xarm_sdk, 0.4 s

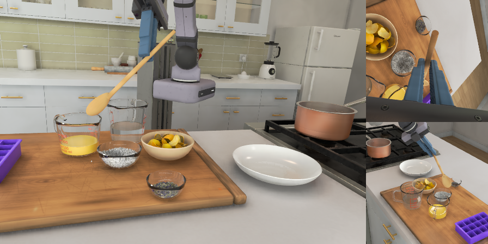R 250 -563 276, 31 -54 -79, 8 -81 58, 10. Camera 630 -1089 303, -44 85 -27, 88 48 6
arm.set_servo_cartesian([249.5, -562.5, 275.5, 143.4, -11.7, 14.5])
arm.set_gripper_position(68)

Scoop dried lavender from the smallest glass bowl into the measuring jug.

arm.set_servo_cartesian([296.7, -568.1, 257.4, 142.3, -14.8, 31.2])
arm.set_gripper_position(0)
